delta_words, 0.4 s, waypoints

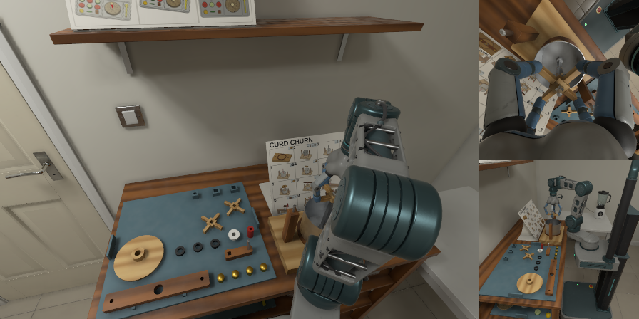R 286 476 438, 0 100 0, -98 0 -20, 90, tips 0 -54 157, 55 0 157, 0 56 158, -55 0 157. Base. Head -13 38. Camera 708, 0 62 79, 100 0 0

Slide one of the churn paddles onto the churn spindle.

R down 52 cw 1 close 15t500512498i480500497m500480497r520500497 B500500500 E501500
